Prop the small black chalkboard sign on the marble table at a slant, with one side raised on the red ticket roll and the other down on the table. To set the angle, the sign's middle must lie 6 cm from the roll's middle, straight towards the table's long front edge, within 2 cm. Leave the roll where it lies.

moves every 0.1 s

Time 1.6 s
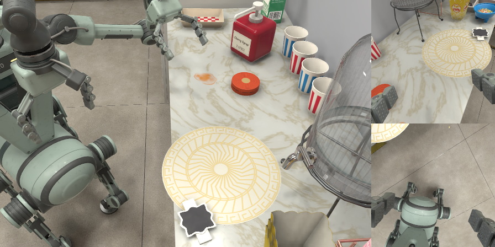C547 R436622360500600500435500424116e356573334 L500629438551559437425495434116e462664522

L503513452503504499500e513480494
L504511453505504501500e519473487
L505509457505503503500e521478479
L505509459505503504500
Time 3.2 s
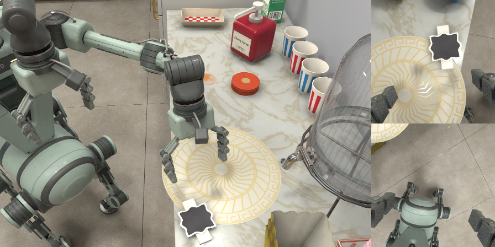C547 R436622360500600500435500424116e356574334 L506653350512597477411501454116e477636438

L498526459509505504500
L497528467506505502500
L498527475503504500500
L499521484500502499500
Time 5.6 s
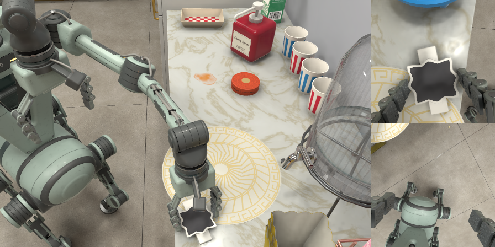C547 R436622360500600500435500424116e356573334 L505673334508598484408502462081e465636418

L500500500500500500490
L500499500500500500490
L500494501
L501487504
L503479513500496500500
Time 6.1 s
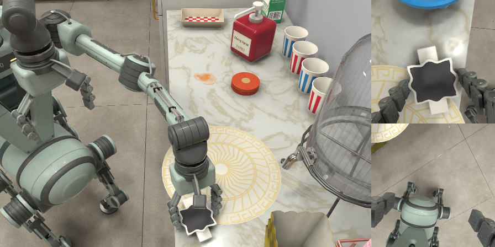C547 R436622360500600500435500424116e356573334 L506670335509598484408502462081e466634418

L505474523500492499500
L508476535500488498500
L511481545500486498500e524506538
L512487551500485497500e524507543
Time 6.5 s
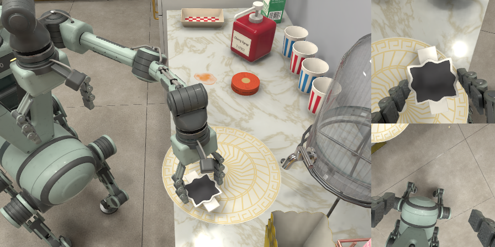C547 R436622360500600500435500424116e356573334 L509660349515598485415504447081e474636431

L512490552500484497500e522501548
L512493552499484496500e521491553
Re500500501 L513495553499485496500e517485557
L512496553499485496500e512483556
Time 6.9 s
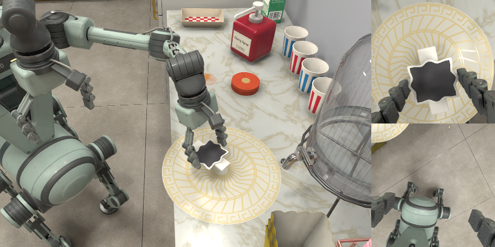C547 R436622360500600500435500424116e356573334 L514656372525596488431509428081e483634455

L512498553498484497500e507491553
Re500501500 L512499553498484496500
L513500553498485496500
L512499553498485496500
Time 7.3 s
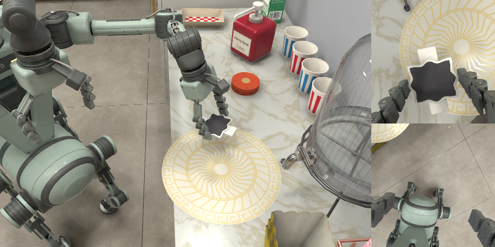C547 R436621360500600500435500424116e356573334 L519655396534593491450510414080e484632478

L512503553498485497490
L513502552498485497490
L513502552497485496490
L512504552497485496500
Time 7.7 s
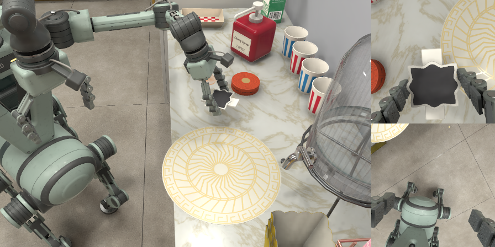C547 R436622360500600500435500424116e356573334 L524656419542591495472508404079e481634498

L512505552497486496500
L512506552497486495500
L512508551497486495500
L511510545497487495500
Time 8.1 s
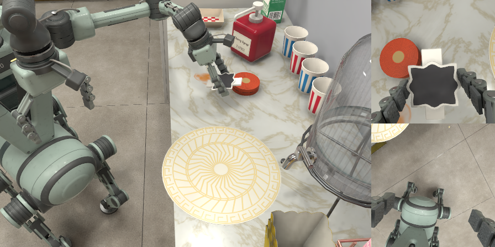C547 R436622360500600500435500424116e356573334 L529659442549587501494504400079e472635517

L509511538497489495500
L506511526498492496500
L504509515499495497500
L501505506
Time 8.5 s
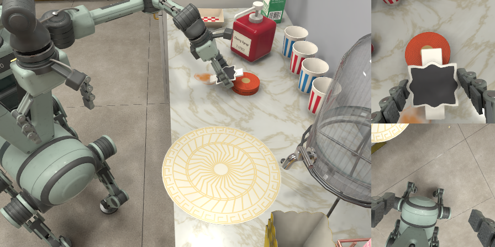C547 R436622360500600500435500424116e356573334 L531664455554584504507500400079e465635527

L500501502
hold
hold
L501501500499498500500
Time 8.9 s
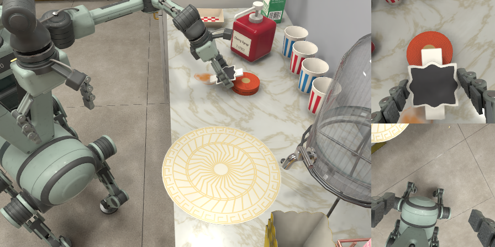C547 R436622360500600500435500424116e356573334 L531664455554584504508500400079e465635528

L501503500498497500500
L502506500497495500500
L502508501497493500500
L502508500497493501500
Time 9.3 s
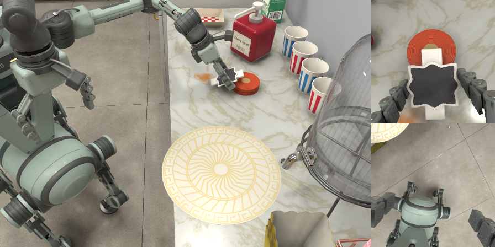C547 R436622360500600500435500424116e356573334 L532667455554584506516496401079e465635528

L502507500497494501500
L501506500498496500500
L500506500
L500505500500499500500
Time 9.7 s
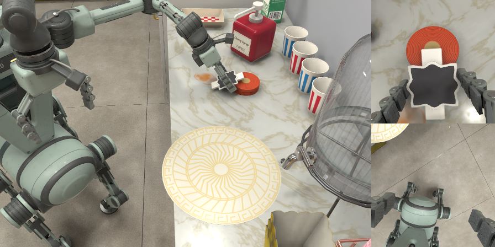C547 R436622360500600500435500424116e356573334 L533670455553585506521494402079e465636527

L500503500500500500537
hold
hold
hold
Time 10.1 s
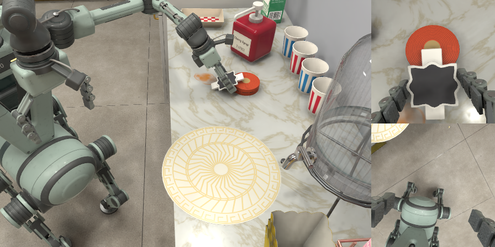C547 R436622360500600500435500424116e356573334 L533670455553584506521494402080e465636527

hold
hold
hold
hold
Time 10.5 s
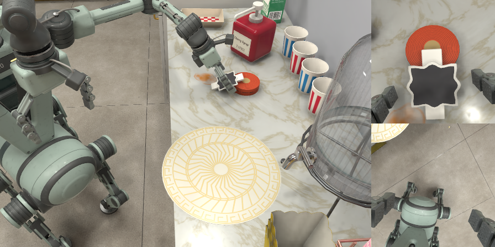C547 R436622360500600500435500424116e356573334 L533670455553584506521494402116e465636527

hold
hold
L499494500
L496485500
L492473499
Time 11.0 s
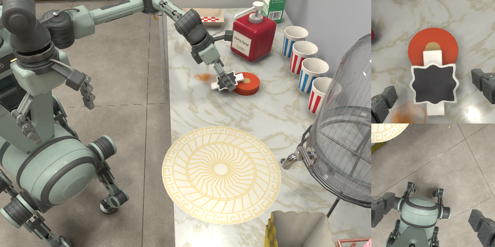C547 R436622360500600500435500424116e356573334 L531666455553585506521494402116e465636527

L490463499
L488460499
L488462499
L491471500
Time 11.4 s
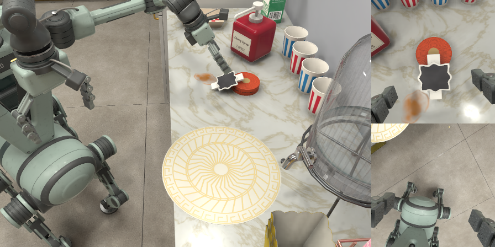C547 R436622360500600500435500424116e356573334 L526648455553584506521493402116e468634524

L494481500
L498491500
hold
hold
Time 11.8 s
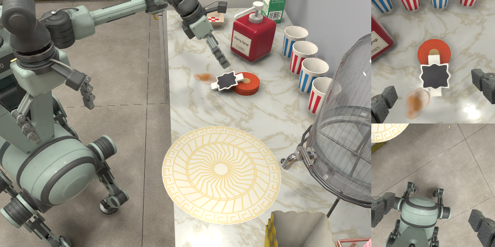C547 R436622360500600500435500424116e356573334 L525645455553585506521494402116e469633523

hold
hold
hold
hold
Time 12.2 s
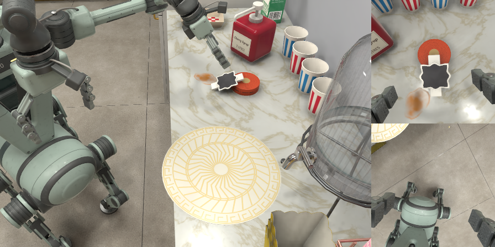C547 R436622360500600500435500424116e356573334 L525645455553585506521494402116e469633523

hold
hold
hold
hold
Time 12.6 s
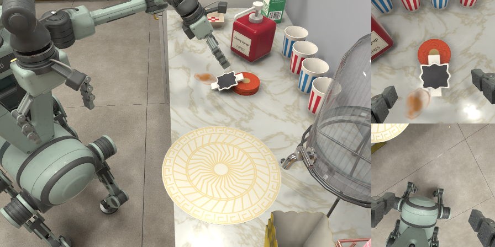C547 R436622360500600500435500424116e356573334 L525645455553584506521494402116e469633523

done
